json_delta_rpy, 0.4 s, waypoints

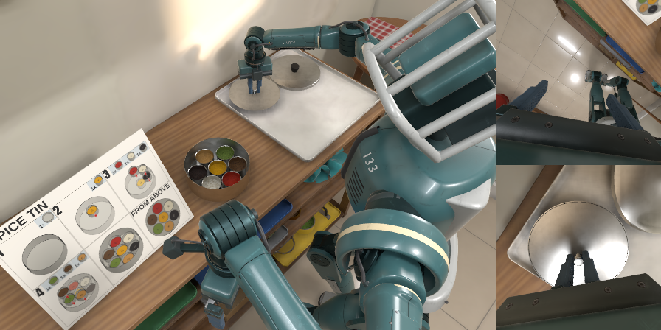R 534 -447 42, 0 -1 -100, -84 -54 1, 17. L 286 350 332, 0 0 -100, 0 -100 0, 110. Base. Camera 172 581 1006, 22 -58 -79, -93 -36 0

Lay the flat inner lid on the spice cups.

{"right": {"position": {"x": -2.0, "y": 62.2, "z": 58.5}, "rotation": {"roll": 0.3, "pitch": 0.4, "yaw": 15.4}, "grip": 0.09}, "left": {"position": {"x": -0.2, "y": 0.3, "z": 0.0}}, "base": {"forward": -0.1, "left": -0.2, "turn_left": 0.0}}
